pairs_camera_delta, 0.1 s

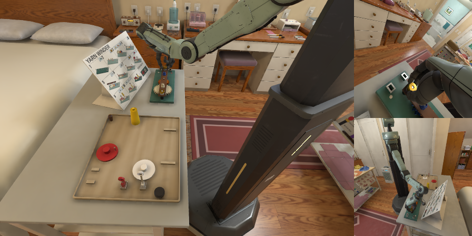R -82 -348 1126, -6 70 71, 95 -18 26, 22, tips 16 35 149, 31 73 149, 9 78 149, -13 52 68. Base. Camera 630, 5 -71 -70

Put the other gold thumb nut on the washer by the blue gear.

position x=+0 y=+1 z=+0 rotation rx=-0.4 ry=+1.0 rz=+0.8 grip=+1 thumb thumb_x=+1 thumb_y=-1 thumb_z=+0 index index_x=+0 index_y=+2 index_z=+0 middle middle_x=+0 middle_y=+1 middle_z=+0 ring ring_x=+0 ring_y=+0 ring_z=+0 | base forward=+0 left=+0 turn_left=+0.0
